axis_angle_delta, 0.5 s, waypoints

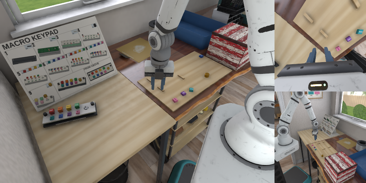R 410 -145 71, 1 0 -100, -90 -43 -1, 28. Base. Camera 202 366 577, 37 -61 -70, -87 -49 -4

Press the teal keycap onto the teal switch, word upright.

position: -12.3 -10.4 -1.6; rotation: -0.02 0.06 -1.00 9.3
base: 0.0 0.0 0.0
